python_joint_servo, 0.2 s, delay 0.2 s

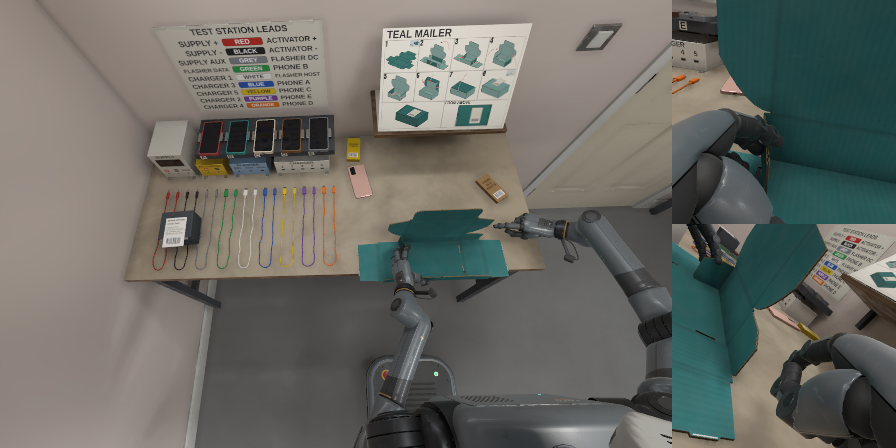R joints 32 51 -37 59 127 -55 -89, 613 -296 874, 19 33 -92, 42 82 38, 0, tips 36 79 95, 30 110 120, 6 40 65, -13 38 60. L joints -16 7 -32 100 -30 -28 87, 504 54 870, 38 -58 -72, -88 -46 -10, 96, tips 17 21 117, 30 -112 120, 6 -120 118, -19 -112 120. Torso joints 770. Base. Camera 191 300 1940, 41 2 -91, -2 -100 -3
right.servo_j([0.565, 0.894, -0.649, 1.036, 2.213, -0.954, -1.552])
right.gripper.move(0.000)
right.move_thumb(0.036, 0.079, 0.095)
right.move_index(0.030, 0.110, 0.120)
right.move_middle(0.006, 0.040, 0.065)
right.move_ring(-0.013, 0.038, 0.060)
left.servo_j([-0.279, 0.127, -0.554, 1.746, -0.526, -0.484, 1.525])
left.gripper.move(0.096)
left.move_thumb(0.017, 0.021, 0.117)
left.move_index(0.030, -0.112, 0.120)
left.move_middle(0.006, -0.120, 0.118)
left.move_ring(-0.019, -0.112, 0.120)
torso.move(0.770)
base.move(0.000, 0.000, 0.000)

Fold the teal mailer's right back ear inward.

right.servo_j([0.634, 0.713, -0.695, 0.867, 2.172, -0.894, -1.609])
right.move_thumb(0.036, 0.078, 0.095)
right.move_index(0.029, 0.110, 0.121)
right.move_middle(0.006, 0.040, 0.064)
right.move_ring(-0.013, 0.038, 0.059)
left.servo_j([-0.275, 0.131, -0.557, 1.739, -0.511, -0.487, 1.525])
left.move_index(0.030, -0.112, 0.119)
left.move_middle(0.006, -0.113, 0.121)
left.move_ring(-0.018, -0.113, 0.120)
torso.move(0.771)
